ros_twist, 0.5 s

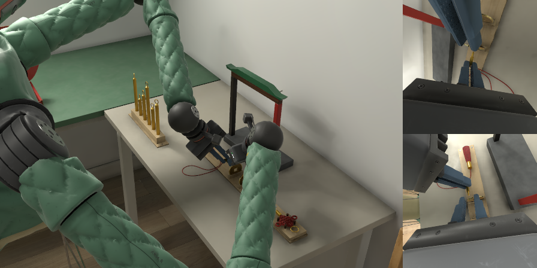R 651 -145 77, -2 65 -76, 100 2 0, 20. L 642 -91 56, 59 -10 -80, -81 -4 -59, 6. Camera 4 -1129 938, 40 74 -55, 88 -47 0

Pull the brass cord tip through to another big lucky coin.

right_twist: {linear: {x: 0.020, y: -0.015, z: -0.069}, angular: {x: 0.00, y: 0.00, z: 0.00}}
right_gripper: {position: 0.020}
left_twist: {linear: {x: 0.024, y: -0.002, z: -0.033}, angular: {x: 0.04, y: 0.00, z: 0.00}}
left_gripper: {position: 0.000}
